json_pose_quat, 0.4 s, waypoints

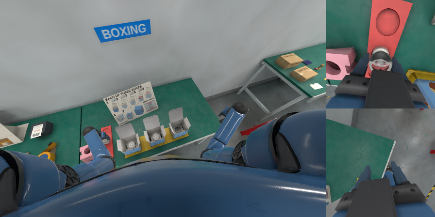R 384 -502 257, 18 -17 -97, -77 -64 -3, 60. L 387 458 57, 0 0 -100, 21 -98 0, 64. Base. Camera 97 -8 991, 50 -6 -87, -12 -99 0
{"right": {"position": [0.384, -0.502, 0.257], "rotation": [0.039, 0.897, -0.424, 0.120], "gripper": 0.060}, "left": {"position": [0.387, 0.458, 0.057], "rotation": [0.001, -0.995, -0.103, -0.001], "gripper": 0.064}, "base": [0.000, 0.000, 0.000]}

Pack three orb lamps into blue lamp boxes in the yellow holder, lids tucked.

{"left": {"position": [0.387, 0.457, 0.065], "rotation": [-0.001, -0.995, -0.103, 0.003], "gripper": 0.054}, "base": [0.000, 0.000, 0.001]}
